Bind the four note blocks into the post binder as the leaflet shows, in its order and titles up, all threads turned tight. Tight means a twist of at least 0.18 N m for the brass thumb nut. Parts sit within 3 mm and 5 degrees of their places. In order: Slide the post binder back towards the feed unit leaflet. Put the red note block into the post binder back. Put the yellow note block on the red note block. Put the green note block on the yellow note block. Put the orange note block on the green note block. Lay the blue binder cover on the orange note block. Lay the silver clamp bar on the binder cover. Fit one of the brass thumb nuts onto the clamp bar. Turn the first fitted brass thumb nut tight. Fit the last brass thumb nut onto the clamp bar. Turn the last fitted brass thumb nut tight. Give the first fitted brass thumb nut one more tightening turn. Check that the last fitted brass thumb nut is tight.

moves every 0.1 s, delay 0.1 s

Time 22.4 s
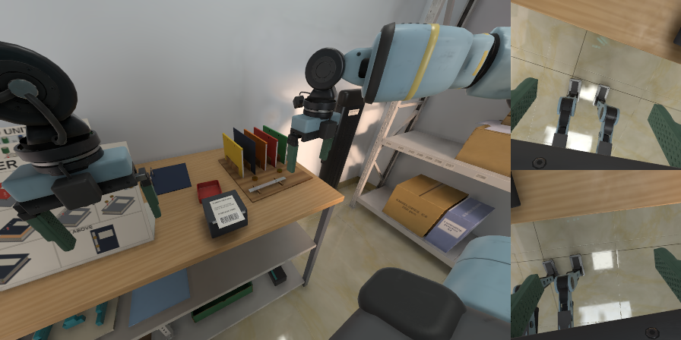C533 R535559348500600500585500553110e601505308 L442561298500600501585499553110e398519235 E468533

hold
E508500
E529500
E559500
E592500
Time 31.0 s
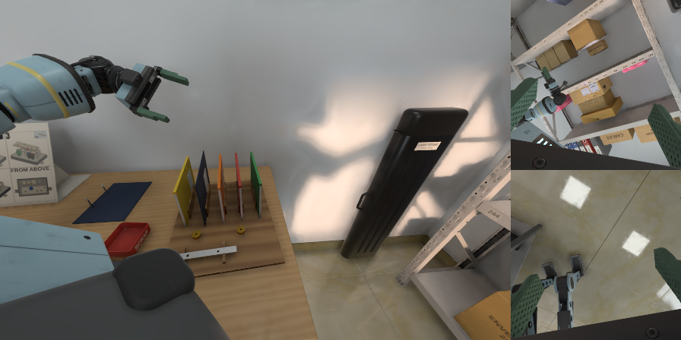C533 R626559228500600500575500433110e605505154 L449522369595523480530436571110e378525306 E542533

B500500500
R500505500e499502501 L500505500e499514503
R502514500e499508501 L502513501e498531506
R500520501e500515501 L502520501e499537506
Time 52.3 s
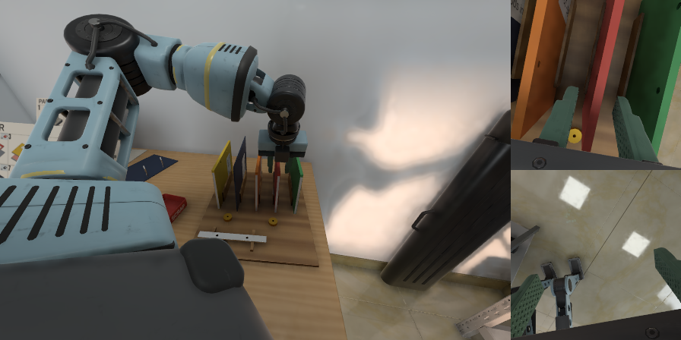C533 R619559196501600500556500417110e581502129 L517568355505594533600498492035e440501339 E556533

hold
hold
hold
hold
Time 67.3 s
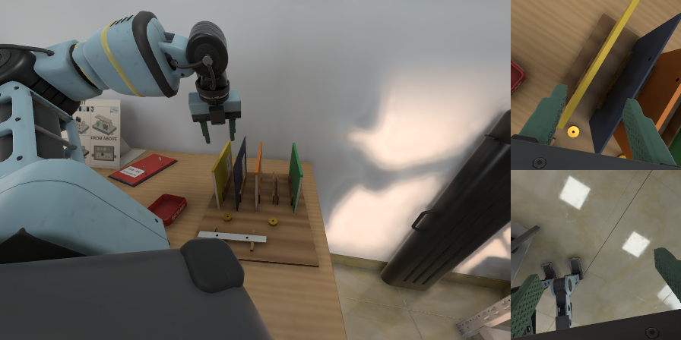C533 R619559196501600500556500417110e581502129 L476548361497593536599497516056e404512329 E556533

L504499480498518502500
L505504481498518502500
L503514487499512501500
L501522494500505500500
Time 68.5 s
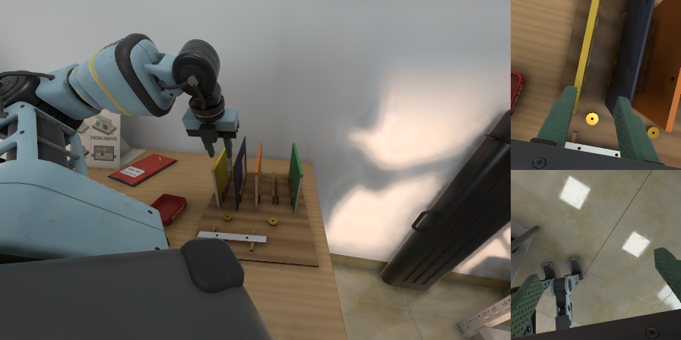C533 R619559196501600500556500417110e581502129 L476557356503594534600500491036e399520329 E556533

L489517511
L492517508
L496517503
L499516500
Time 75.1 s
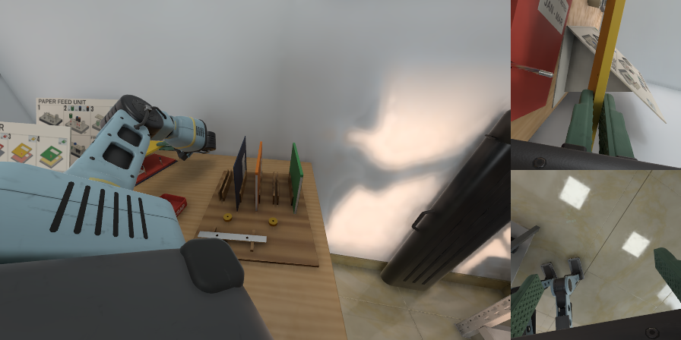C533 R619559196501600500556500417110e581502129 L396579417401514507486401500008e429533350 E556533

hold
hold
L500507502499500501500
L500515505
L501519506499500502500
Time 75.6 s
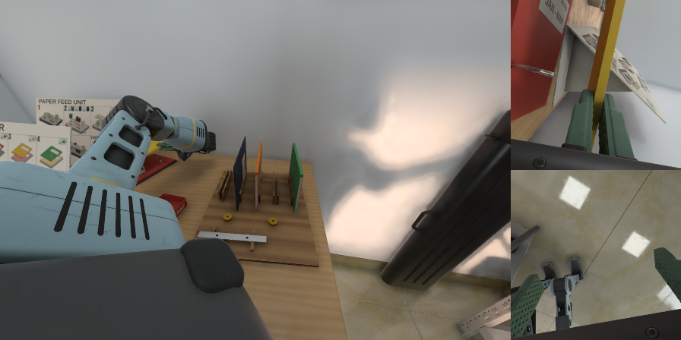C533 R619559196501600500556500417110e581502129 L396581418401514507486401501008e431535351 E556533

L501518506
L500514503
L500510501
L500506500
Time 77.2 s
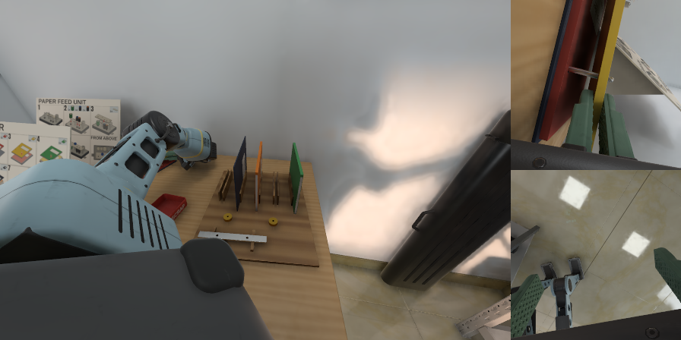C533 R619559196501600500556500417110e581502129 L395592420402517507483402502008e435542353 E556533

hold
L501499500500500500536
hold
L500500500
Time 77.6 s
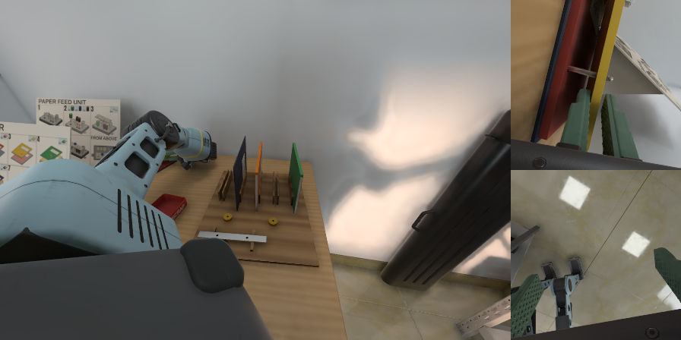C533 R619559196501600500556500417110e581502129 L395592420402517507483402502020e435541353 E556533

hold
hold
hold
L503500499
L508499496
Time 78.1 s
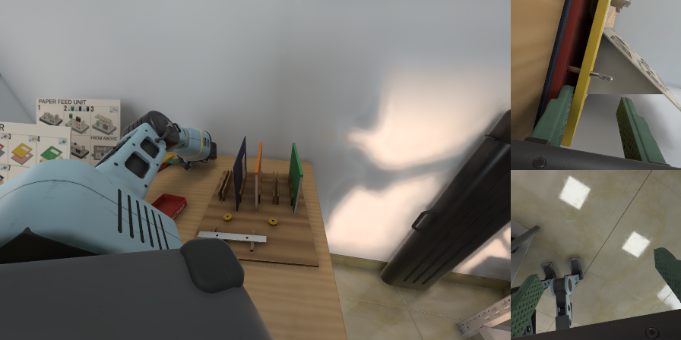C533 R619559196501600500556500417110e581502129 L395592420402517507483401502044e435541353 E556533

L513499494
L514499494
L514498495
L513498495
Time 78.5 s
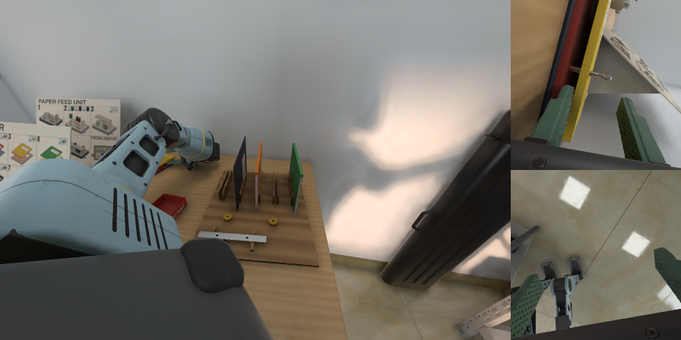C533 R619559196501600500556500417110e581502129 L399592418402517507483401502044e436540352 E556533

L509499495
L504500497
hold
hold
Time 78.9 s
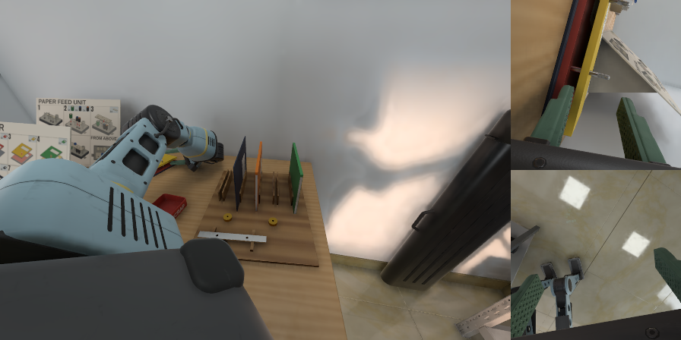C533 R619559196501600500556500417110e581502129 L403592416402517507483402502044e437538352 E556533

L505499498
L509498495501500500500
L507498496
hold
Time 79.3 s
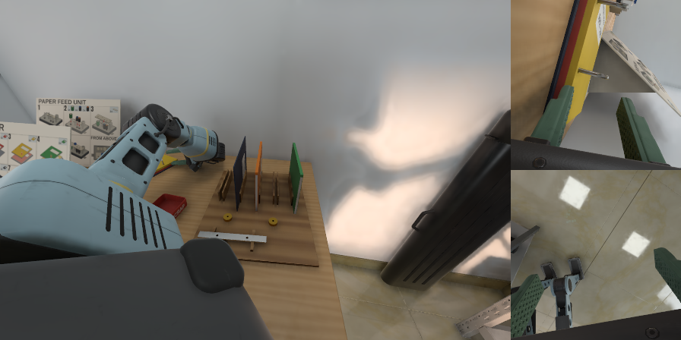C533 R619559196501600500556500417110e581502129 L406591415402517508483402501044e437537352 E556533

hold
L500484500500500500512e490493497
L501466500e488480494
L501454500e497468493
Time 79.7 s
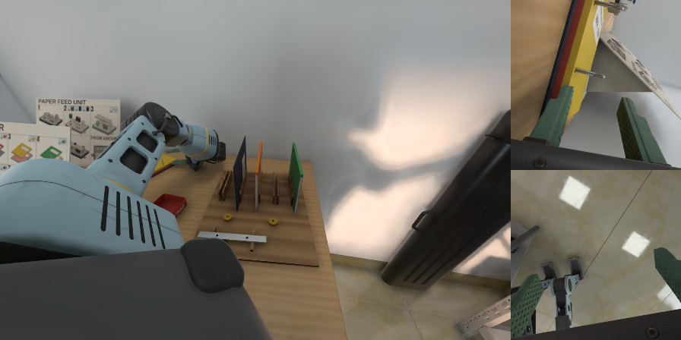C533 R619559196501600500556500417110e581502129 L406588415402517508483401501052e435536352 E556533

L502448500498500500500e507458490
L509447499495502498500e509456488
L516452498493504496500
L524466497490507494500
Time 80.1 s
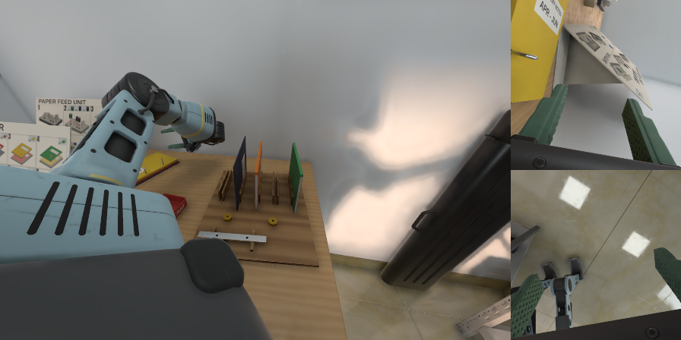C533 R619559196500600500556500417110e581502129 L409564415403520510480402506056e436515346 E556533

L530481497487508493500
L533493497486509493500
L533499496485509493500
L533501495485509493500
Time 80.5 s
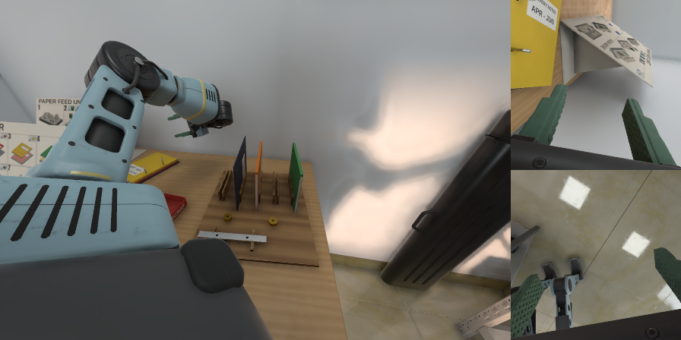C533 R619559196501600500556500417110e581502129 L420557414406531516473407525056e437509343 E556533

L533502495486510493500
L533502495486510493500
L533500494486510493500
L533499493487511494500
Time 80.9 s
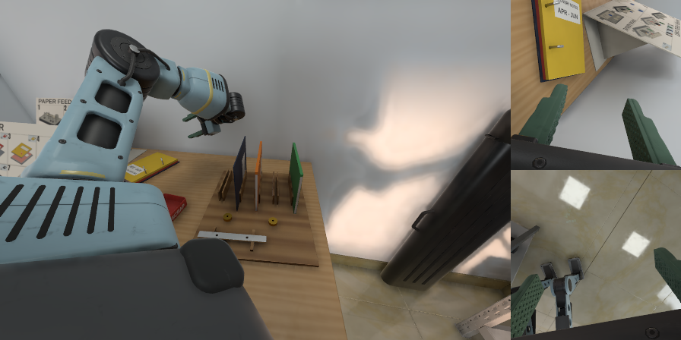C533 R619559196501600500556500417110e581502129 L437557411415547522469420552056e440505341 E556533

L532499492487512494500
L532499491487512494500
L533498491487512495500
L533497491488513496500
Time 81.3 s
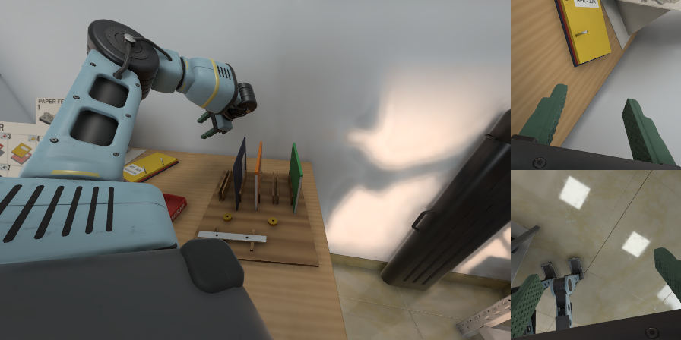C533 R619559196501600500556500417110e581502129 L451557407424559527474435571056e442502340 E556533

L532496491488514496500
L531496490488514495500
L530496489489514496500
L530495488490515497500
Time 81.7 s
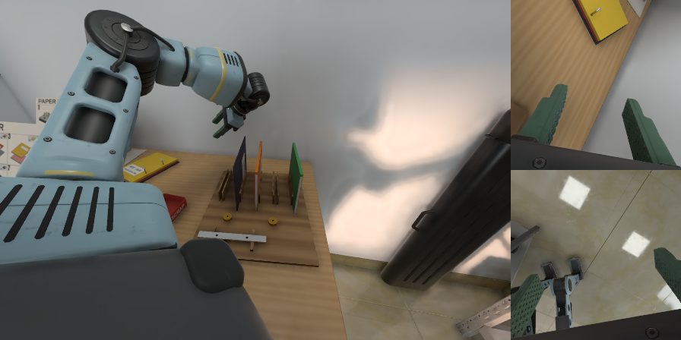C533 R619559196501600500556500417110e581502129 L465555403434569531488450586056e444500339 E556533

L531494488490515497500
L530494487490515497500
L529495486490516497500e500501501
L529494486490516498500e500502502
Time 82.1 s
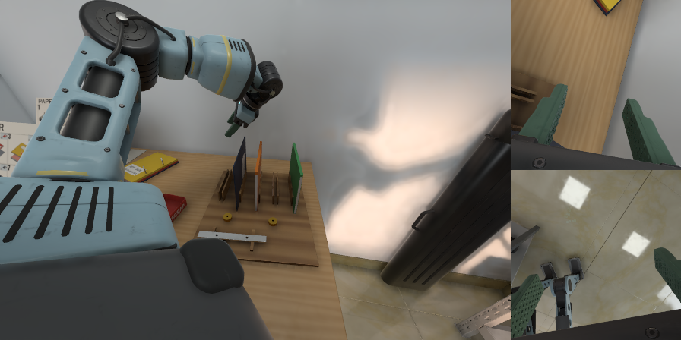C533 R619559196501600500556500417110e581502129 L479552398445576534508464593056e445498338 E556533

L528494486491516498500
L528493485492517498500
L527492484492517499500
L527492484492517499500
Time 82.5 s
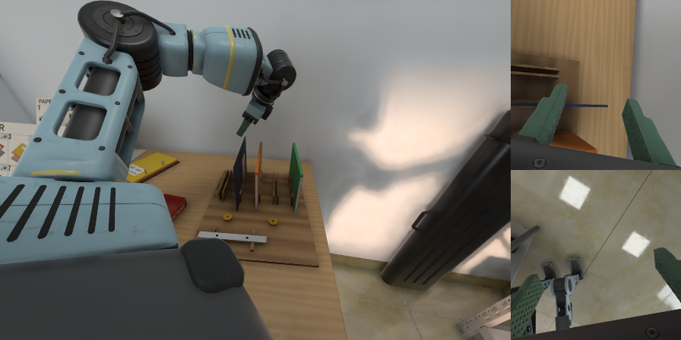C533 R619559196501600500556500417110e581502129 L490550392455582537528474592056e447498337 E556533

L526493483493517499500
L525493483493517499500
L525492482493517499500
L525492482494517500500
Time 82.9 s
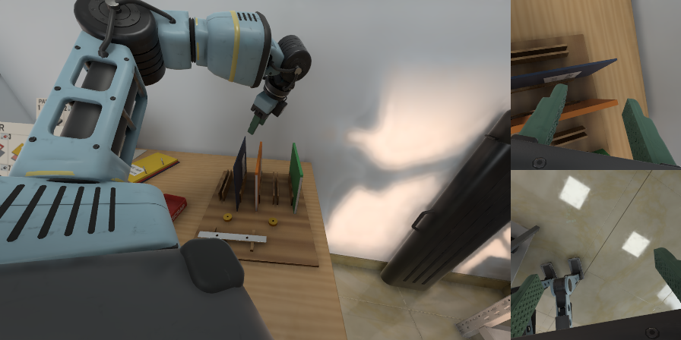C533 R619559196501600500556500417110e581502129 L503546384467587538554484583056e450495335 E556533

L524492482495518500500
L523492481495518500500
L522492480495518500500
L521492480495518501500
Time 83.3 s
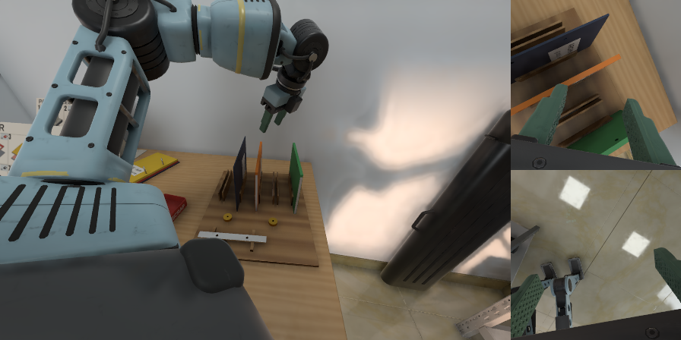C533 R619559196501600500556500417110e581502129 L513542375478589539575490566056e452493333 E556533

L521492480495518501500
L521493479496518501500
L520493479497518501500e505499499
L518492479497518501500
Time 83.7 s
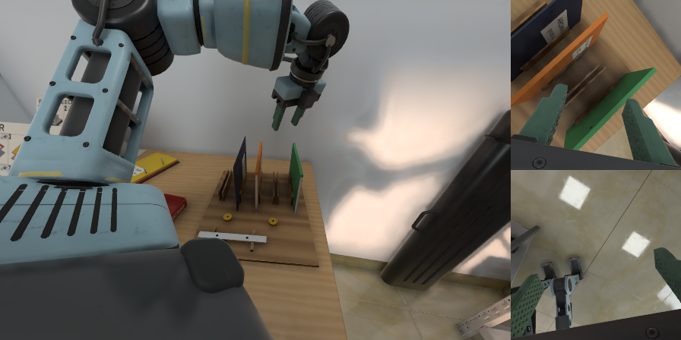C533 R619559196501600500556500417110e581502129 L523539366487591538590495543056e455491332 E556533

L518492479497518501500
L518493478497519501500e506503502
L518494477497519502500e507506505
L518501478497518502500e508505503
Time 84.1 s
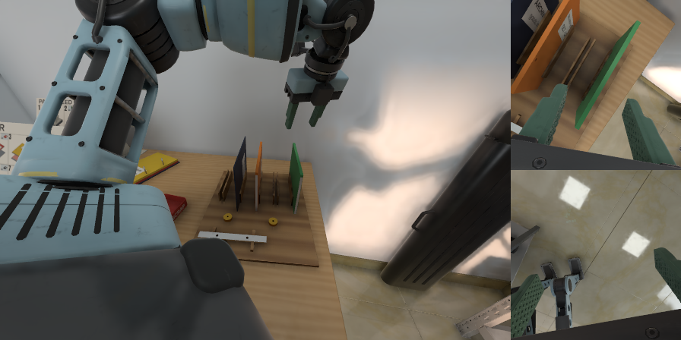C533 R619559196501600500556500417110e581502129 L531535357496593537599498516056e457492333 E556533

L517511479497517501500
L513528483498514501500
L508542489498509500500
L504541495499504500500
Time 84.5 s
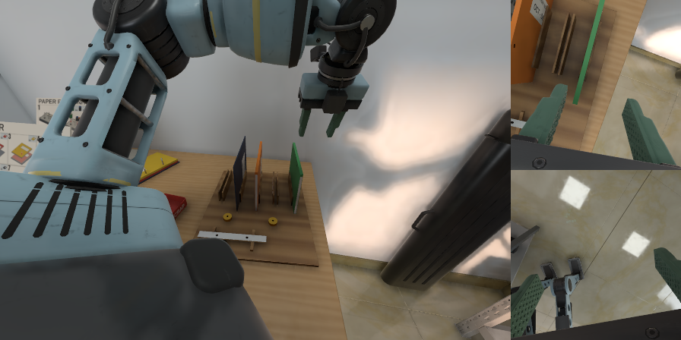C533 R619559196501600500556500417110e581502129 L537540349502594535600500494056e459494334 E556533

L501531499
L500517499
hold
hold
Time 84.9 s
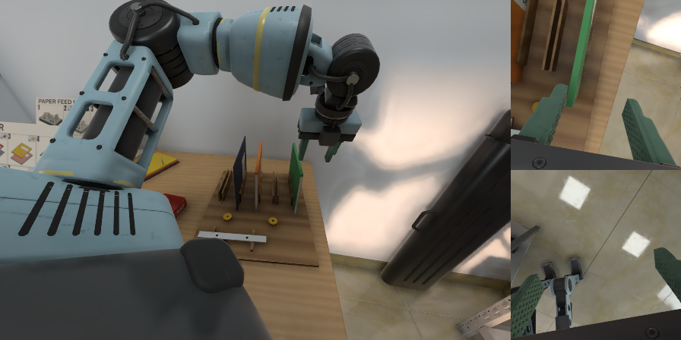C533 R619559196501600500556500417110e581502129 L538554347503594534600500491056e460497336 E556533

hold
L494505507499500500480
L488511513499500499500
L486515514499499499500
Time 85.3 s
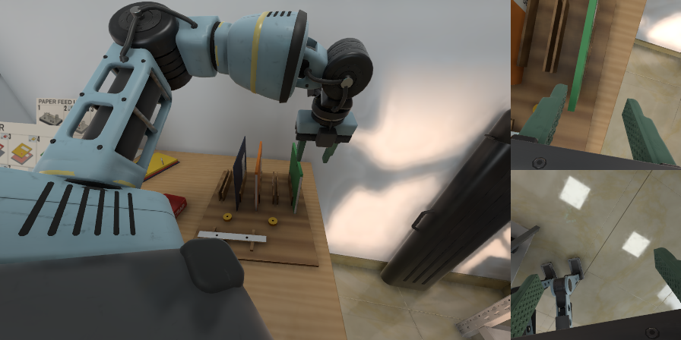C533 R619559196501600500556500417110e581502129 L536556350503594533600500491056e459498337 E556533

L489516512
L493516507
L497516503e497509506
L499516501
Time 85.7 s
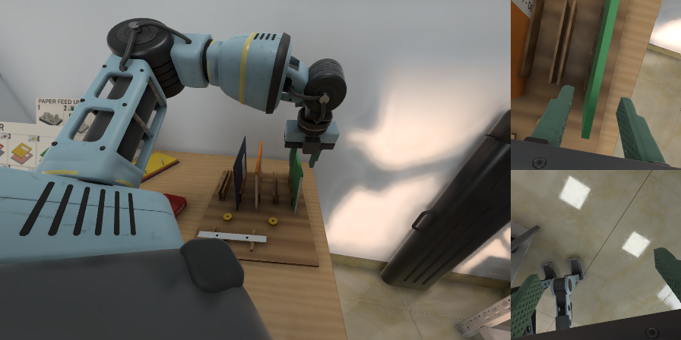C533 R619559196501600500556500417110e581502129 L532563354504594533600499492036e454503341 E556533

L500515500
L500508500500500499500
hold
L500500500
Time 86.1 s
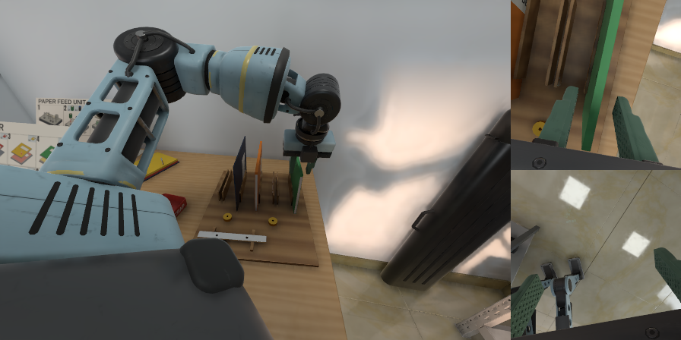C533 R619559196501600500556500417110e581502129 L532567354505594533600498492036e454504342 E556533

hold
hold
hold
L500500500500500500464
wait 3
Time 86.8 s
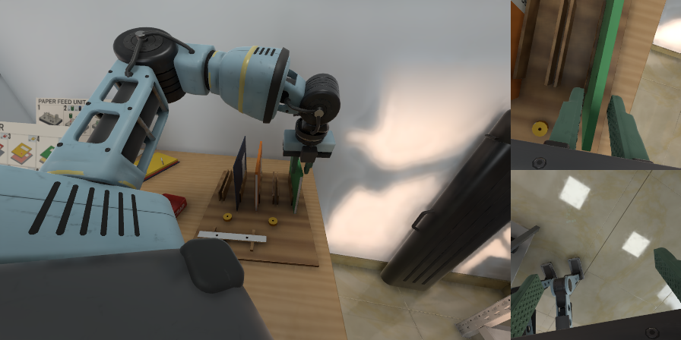C533 R619559196501600500556500417110e581502129 L532568354505594533600498492011e454504342 E556533

hold
hold
L500491500
L500475500
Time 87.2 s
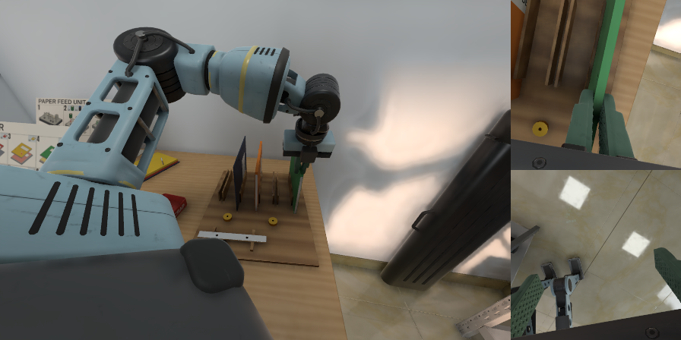C533 R619559196501600500556500417110e581502129 L532566354504594533600498492008e454504342 E556533

L501459500
L501450500501500500500
L501446500
L501445500e502485489
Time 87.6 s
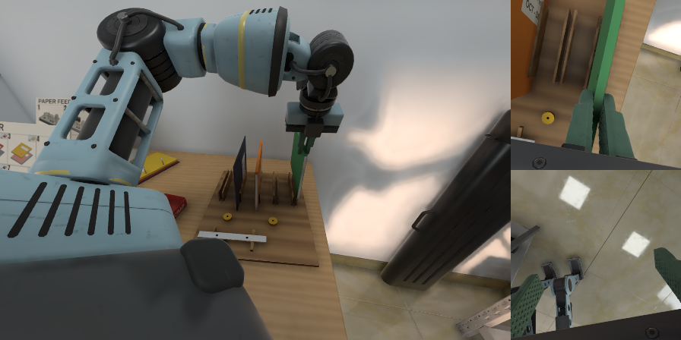C533 R619559196501600500556500417110e581502129 L532549354504595532600498492008e453499339 E556533

L501445500
L501446501
L500446501
L500446501501499500500
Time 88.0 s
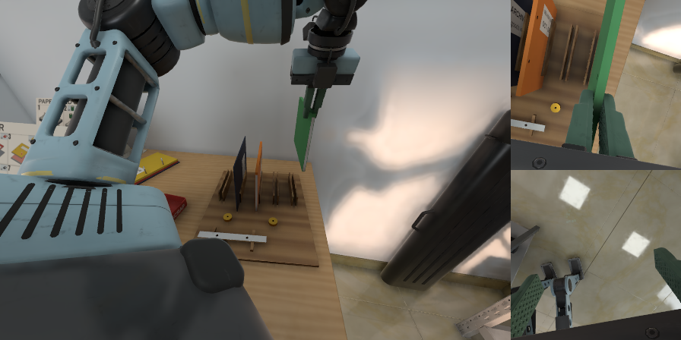C533 R619559196501600500556500417110e581502129 L532522354504595532600498492008e456490331 E556533

L496449505502496500500
L490453512504491499500e508489487
L484466518506487498500e502495494
L480484523507485498500
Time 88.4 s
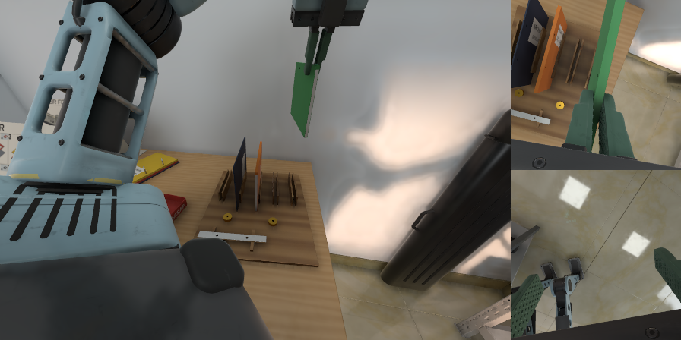C533 R619559196501600500556500417110e581502129 L529504357502594535600497501008e459486326 E556533

L478499525507483498500
L477507525507483498500
L477510524507483498500
L477510523507483497500
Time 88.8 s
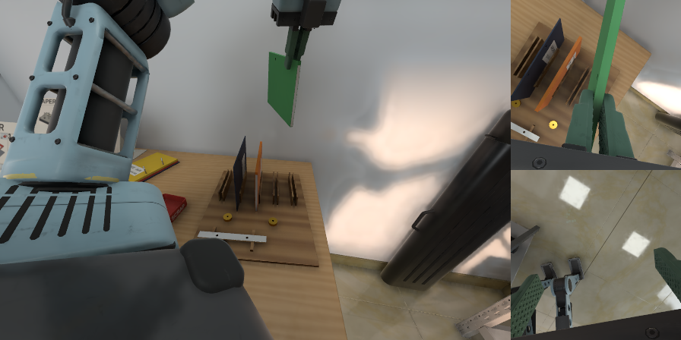C533 R619559196501600500556500417110e581502129 L518505369493589545595493529008e453487327 E556533

L476511523507483497500
L475511523507483498500
L475511522507483498500e487508508
L475510521508483498500
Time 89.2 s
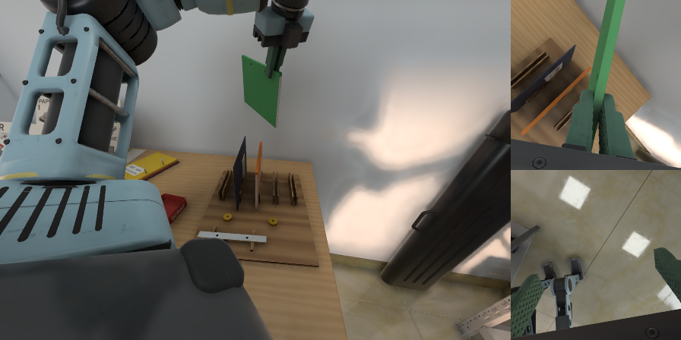C533 R619559196501600500556500417110e581502129 L508509378485585550586486549008e448488329 E556533

L474511520508484498500
L473510520508484498500
L472510519508483499500
L472511518508483499500
